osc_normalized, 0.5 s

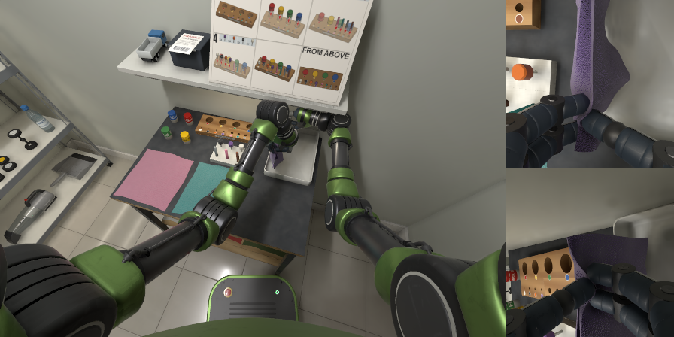R 771 -143 124, 50 54 -68, -20 -69 -69, 0, tips 0 -5 141, 12 6 144, -12 6 144. L 614 -96 126, 27 13 -95, -28 -94 -21, 0, tips 0 3 140, 12 -9 145, -12 -8 144. Base. Head 0 57. Camera 105 -2 787, 54 0 -84, 0 -100 0

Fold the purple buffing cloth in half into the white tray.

[-0.029, -0.103, -0.158, -0.125, 0.034, -0.003, 1.00, 0.000, 0.000, 0.000, 0.000, 0.000, 0.000, 0.000, 0.000, 0.000, -0.030, -0.106, -0.159, 0.000, 0.000, 0.000, 1.00, 0.000, 0.000, 0.000, 0.000, 0.000, 0.000, 0.000, 0.000, 0.000, 0.000, 0.000, 0.000, 0.000, 0.000]
